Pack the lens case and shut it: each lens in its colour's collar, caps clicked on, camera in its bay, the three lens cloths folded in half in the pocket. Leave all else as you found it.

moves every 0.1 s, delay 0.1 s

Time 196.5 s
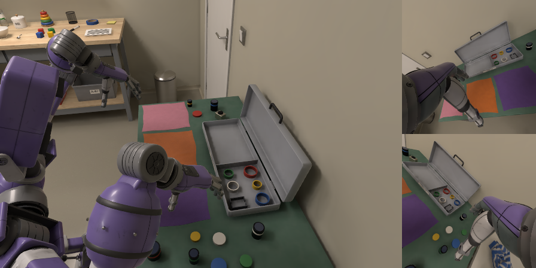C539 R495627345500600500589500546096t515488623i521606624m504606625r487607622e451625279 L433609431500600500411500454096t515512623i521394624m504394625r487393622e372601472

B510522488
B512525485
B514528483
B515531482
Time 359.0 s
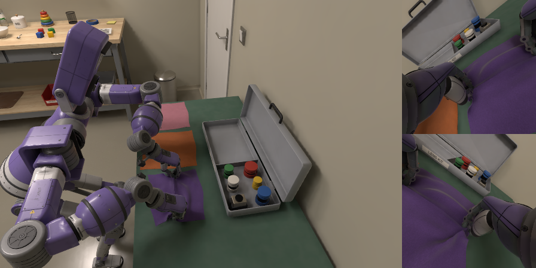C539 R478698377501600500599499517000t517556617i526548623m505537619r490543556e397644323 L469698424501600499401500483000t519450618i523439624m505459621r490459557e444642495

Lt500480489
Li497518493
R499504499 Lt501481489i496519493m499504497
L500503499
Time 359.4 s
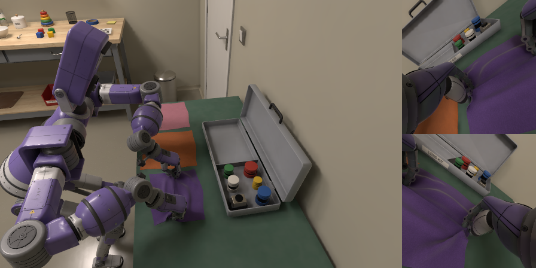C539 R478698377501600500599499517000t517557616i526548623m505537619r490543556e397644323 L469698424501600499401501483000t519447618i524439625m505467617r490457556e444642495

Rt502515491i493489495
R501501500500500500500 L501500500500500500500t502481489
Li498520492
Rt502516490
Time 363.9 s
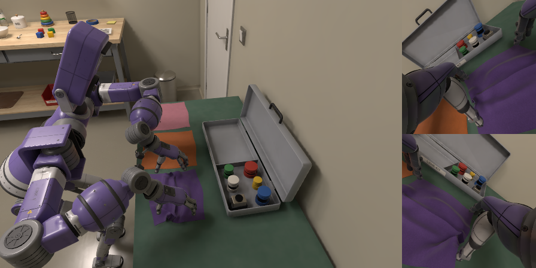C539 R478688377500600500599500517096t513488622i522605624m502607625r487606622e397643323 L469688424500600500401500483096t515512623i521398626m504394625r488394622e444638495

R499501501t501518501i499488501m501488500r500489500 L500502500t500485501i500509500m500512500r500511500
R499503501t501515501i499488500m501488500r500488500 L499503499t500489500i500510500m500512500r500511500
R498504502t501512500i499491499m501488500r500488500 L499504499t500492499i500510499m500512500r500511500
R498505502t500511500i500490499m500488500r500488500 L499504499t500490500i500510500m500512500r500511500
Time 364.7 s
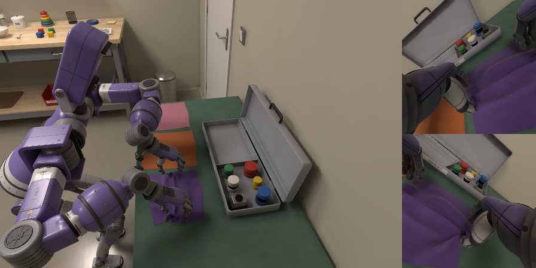C539 R477690378500600500599500517045t515518624i521578625m504580625r487579622e397643323 L469690423500600500401500483047t515484625i521422626m504421625r488419622e444639495

R498503501t500498500i500499500m500500499r500497500 L499504500t500499500i500504500m500503500r500503500
R499503501t501509498i500495499m500498499 L499503500t500497500m500505500r500504500
R499502501t500502500i500499500m500498500 L499502499t500491498i500506499
Rt500506499i500496499 Lt499500500i500501500m500501500
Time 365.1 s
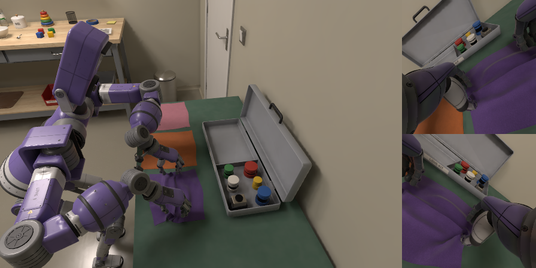C539 R476691378500600500599500517038t515521624i521572625m504575624r487573622e397644323 L468691423500600500401500483038t515479624i521427625m504426625r488425622e444640495

R500501500t499497501i500502501m500500501 Lt500502500i500499500m500501500
Rt500498501m500499501
hold
Rt500499500
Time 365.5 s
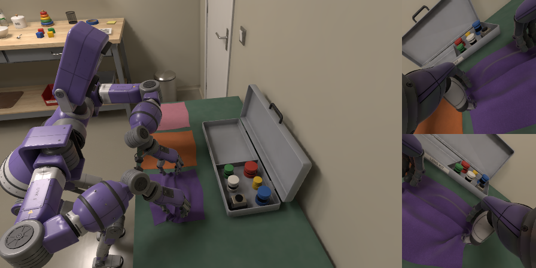C539 R476692379500600500599500517036t515522624i521572626m504573626r487573622e397644323 L468692423500600500401500483035t515479624i521428625m504428625r488427622e444640494

Lm500499500
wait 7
R500504500 L500505500e500499500
R500508500 L500509500
R500511500 L500511500
R500511500 L500510500
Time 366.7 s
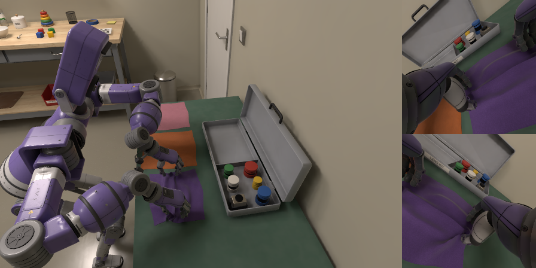C539 R476693379500600499599500517036t515521624i521572626m504572626r487573622e397644323 L468693423500600500401500483036t515479624i521428625m504427625r488427622e444640494

L500507500
R499503500
hold
hold
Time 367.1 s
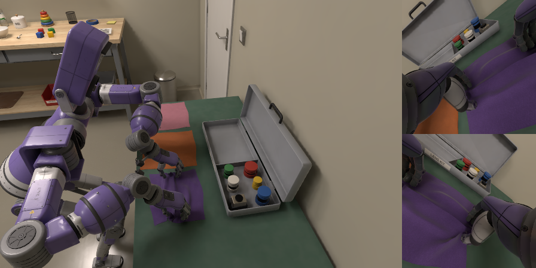C539 R476696379500600500599500517036t515521624i521572626m504572626r487573622e397644323 L468696423500600500401500483036t515479624i521428625m504427625r488427622e444642494

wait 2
R500501500 L500501500
R500502500 L500502500
R500502500 L500502500
R500502500 L500502500
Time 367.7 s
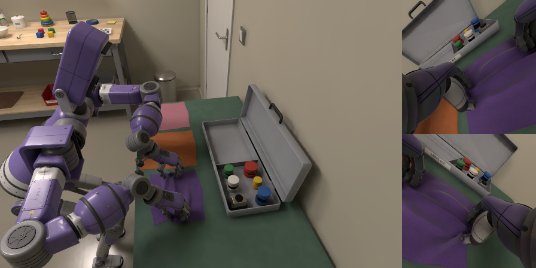C539 R476697379500600500599500517036t515521624i521572626m504572626r487573622e397644323 L468697423500600500401500483036t515479624i521428625m504427625r488427622e444642494

R500502500 L500502500
R500503500 L500502500
hold
R500501500 L500501500
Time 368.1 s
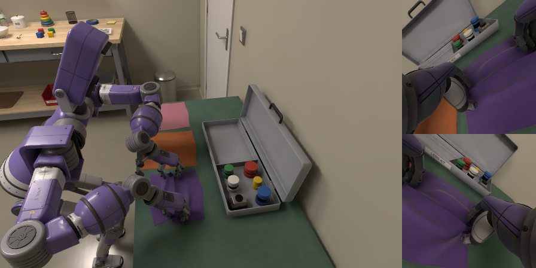C539 R476697379500600499599500517035t515521624i521572626m504572626r487573622e397644323 L468697423500600500401500483036t515479624i521428625m504427625r488427622e444642494

Rm500501499 Lt500498500i500501500m500501500r500505500
Lt500493500i500504500m500502500r500506500
Rt500497501i500503500m500504500r500502500 Lt500493499r500504500
R500502500t500491500i500510499m500508500r500508500 Lt500503501i500496501m500495501r499494501
Rt500483500i500517499m500513500r500513500 Lt500521502i500482501m500482501r500483502
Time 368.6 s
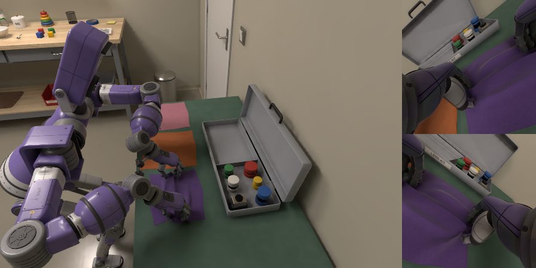C539 R476697379500600500599500517038t515521624i521573626m504574625r487574622e397644323 L468697423500600500401500483029t515473624i521429625m504428625r488432622e444642494

Rt500475499i500519499m500516500r500516500 Lt500531501i500474500m500475501r500472500
Rt500469497i500516500m500517500r500517500 Lt500525499i500473499m500476500r500477499
R500502500t501472495i500510500m500515500r500513500 Li500480497m500481498r500486498
Rt500489498m500515500 Lt500506499i500491498m500485498
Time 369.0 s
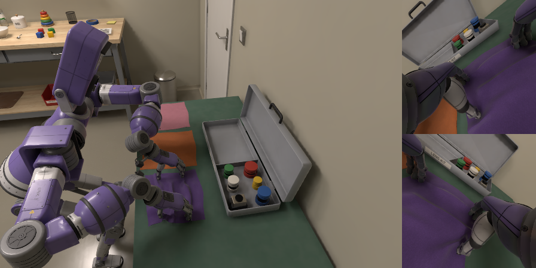C539 R476698379500600499599500517092t515487622i521598625m504592625r487597622e397644323 L468697423500600500401500483084t515501625i521400625m504404625r487402622e444642494

R501502500t500505502m500513500r500503500 Lt500507499m500489498
Rt500510504m500511500 Li500502501
Rm500509500 Lt500507499i500504501m500495500
Rt500504501 L501502500m500502501
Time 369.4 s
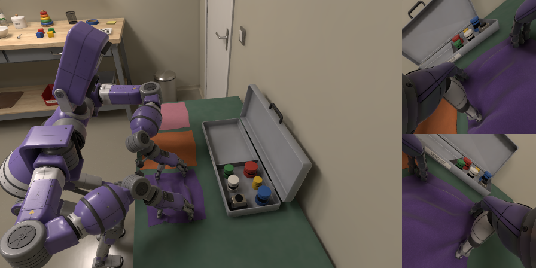C539 R476698379501600499599499517092t515492624i521599625m504600625r487600622e397644323 L468697423500600500401500483096t515507624i521398625m504393624r487400622e444643494

R501503500 Lt500497501i500503501m500505502r500504500
Rt500501500i500497501m500503500r500499500 Lt500487502i500506501m500507501
R501502500t500505501i500494501m500498500r500494500 L500502500t500480502i500510502m500509501
Rt500508502i500493501m500496500 Lt501476501i500513502m500510501
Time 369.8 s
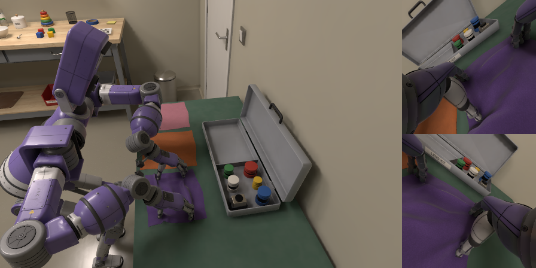C539 R476698379501600499599499517091t515493624i521597625m504602625r487599622e397644323 L468697423500600500401500483087t515502626i521402626m504397625r487404622e444643494

Ri500496500r500495500 Lt501482501r500501500
Rt500505501 Lt501492500i500505500r500502500
Rt500503501i500501500 L500503500t500499499i500501499m500502500r500503500
Rt500502500 L501502500t500503499i500498499m500501500
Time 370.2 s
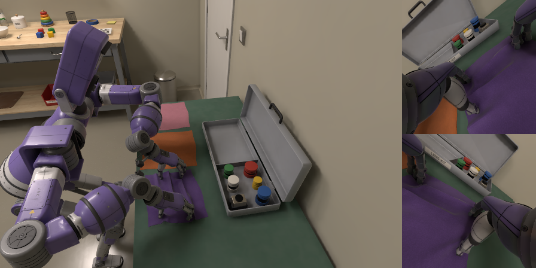C539 R476698379500600499599500517086t515495625i521592626m504600625r487593622e397644323 L468697423500600500401500483070t515491626i521410627m504403626r488405622e444643494

Rt500501500m500499501 Lt500503499i500499499r500503500
Lm500502500r500503500
Rt500501500 L500502500t500503500r500503500
Ri500501500m500499500 Lt500502500m500502500r500503500
hold
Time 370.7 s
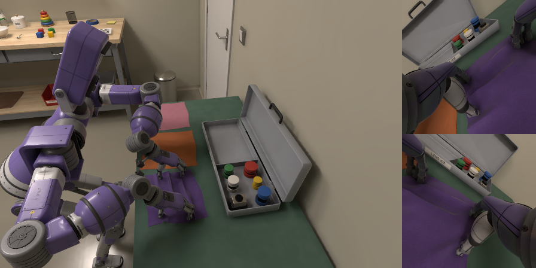C539 R476698379501600499599499517087t515494625i521594626m504600625r487593622e397644323 L469697423500600500401500483073t515494625i521409626m504404625r488411622e444643494

Rt500501500 Lt500502499
Rr500499500 L499502500t500503499
hold
Lt500501500m500503500r500501500
R500503499 L500502500
hold
Rt500501500
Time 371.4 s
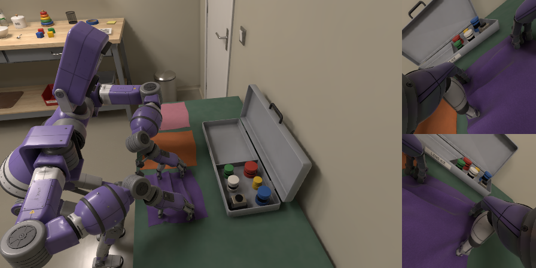C539 R476698379501600500599499517087t515494624i521594626m504600625r487592622e397644323 L468697423500600500401501483076t515497625i521408626m504404625r488412622e444643494

R500502500
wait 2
R500499500t500510502i500495500m500496500 L499500500t501491500i500505500m500505500
R500495500t501525502i500487500m500492500 L499497500t501477499i500513500m500509500
R500491500t502539499i499479499m500487500r500499500 L500493500t502463494i499521499m500514500r500501500
R500487500t502537494i499479498m500487500r500497500 L500490500t503462490i499524497m500516499r500506500
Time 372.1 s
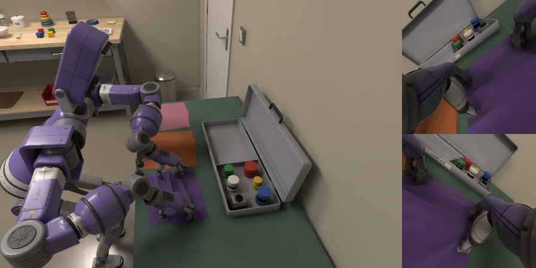C539 R476697379500600500599500517072t515505626i521587626m504596625r487592622e397644323 L468697423500600500401500483061t515487625i521414626m504409625r488412622e444642494

R500486499t502529490i500481496m500485498r500492500 L500489500t503470489i500523495m500519498r500511500
R500488500t498498500i501500500m500499500r500497500 L500491500t498514505i501498501m500500501r500502500
Rt498490504i501500502m500498501r500494500 Lt497518509i501496503m500499502r500503500
Rm500494501r500490500 Lt498516507i500498503m500503502r500507500
